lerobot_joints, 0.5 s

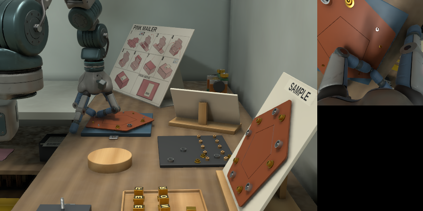R joints 50 -98 38 112 0 30 -83, 414 139 4, 1 0 -100, -64 77 0, 6, tips 0 -12 125, 120 0 142, 0 14 124, -120 0 142. Torso joints 577. Base. Camera 81 -976 358, 42 87 -26, 90 -44 0
{"j1.pos": 50.3, "j2.pos": -97.6, "j3.pos": 37.6, "j4.pos": 112.4, "j5.pos": 0.2, "j6.pos": 29.5, "j7.pos": -82.9, "grip.pos": 4, "thumb_x.pos": 0.0, "thumb_y.pos": -11.6, "thumb_z.pos": 124.6, "index_x.pos": 119.8, "index_y.pos": 0.0, "index_z.pos": 142.0, "middle_x.pos": 0.0, "middle_y.pos": 13.6, "middle_z.pos": 124.5, "ring_x.pos": -120.0, "ring_y.pos": 0.0, "ring_z.pos": 141.8, "t1.pos": 577.4, "forward.pos": 0.0, "left.pos": 0.0, "turn_left.pos": 0.0}

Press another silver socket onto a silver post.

{"j1.pos": 52.9, "j2.pos": -96.7, "j3.pos": 30.1, "j4.pos": 115.6, "j5.pos": 0.3, "j6.pos": 34.0, "j7.pos": -84.4, "grip.pos": 6, "thumb_x.pos": 0.0, "thumb_y.pos": -14.5, "thumb_z.pos": 125.9, "index_x.pos": 122.8, "index_y.pos": 0.0, "index_z.pos": 140.0, "middle_x.pos": 0.0, "middle_y.pos": 14.4, "middle_z.pos": 126.0, "ring_x.pos": -123.0, "ring_y.pos": 0.0, "ring_z.pos": 139.8, "t1.pos": 577.4, "forward.pos": 0.0, "left.pos": 0.0, "turn_left.pos": 0.0}
